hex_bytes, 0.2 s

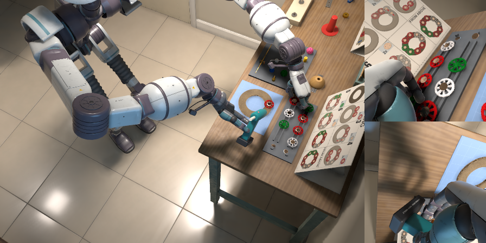R 154 1299 673, 75 13 -65, 20 89 40, 40, tips 30 49 154, 33 97 156, 5 121 154. L 400 1447 874, 2 100 -3, -46 3 89, 21, tips 25 -28 134, 26 -85 136, 9 -54 89. Base. Camera 1476, -7 88 48, 100 8 0

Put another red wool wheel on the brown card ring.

7F28177FC800800800CB580080080080080080080080080092D85F7378047FF839F398067F07F980281F7F08008077E2800800800
